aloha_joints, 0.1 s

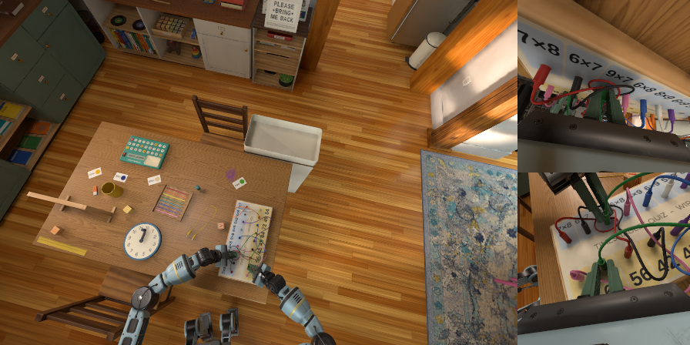R joints 108 90 -99 123 -74 29 -40, 442 -318 61, 42 59 -69, 82 -57 0, 14. L joints 110 -8 -90 60 102 -48 144, 524 -234 66, -5 -67 -74, 100 -8 0, 12. Torso joints 332. Base. Camera 526 -331 1417, 34 -8 -94, -15 -99 4
[1.913, -0.132, -1.577, 1.051, 1.777, -0.845, 2.517, 0.11, 1.882, 1.571, -1.730, 2.153, -1.287, 0.503, -0.701, 0.12, 0.332, 0.000, 0.000, 0.000]

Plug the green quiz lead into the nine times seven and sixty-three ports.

[1.918, -0.127, -1.576, 1.059, 1.778, -0.849, 2.521, 0.00, 1.882, 1.576, -1.730, 2.155, -1.289, 0.501, -0.704, 0.24, 0.333, 0.000, 0.000, 0.000]
